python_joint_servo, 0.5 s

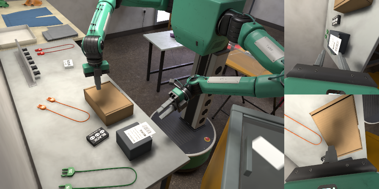R joints 100 5 -119 63 117 -65 -30, 709 14 153, 1 11 -99, -98 18 1, 0. L joints 83 66 -122 132 -13 -67 18, 547 301 134, 91 1 -41, -41 0 -91, 40. Torso joints 658. Base. Camera 1004 778 744, -46 -64 -62, -83 55 5
right.servo_j([1.749, 0.094, -2.081, 1.097, 2.036, -1.139, -0.525])
right.gripper.move(0.000)
left.servo_j([1.445, 1.159, -2.121, 2.310, -0.234, -1.166, 0.310])
left.gripper.move(0.040)
torso.move(0.658)
base.move(0.000, 0.000, 0.000)

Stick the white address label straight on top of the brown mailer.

left.servo_j([1.313, 1.076, -2.107, 2.158, -0.472, -1.181, 0.459])
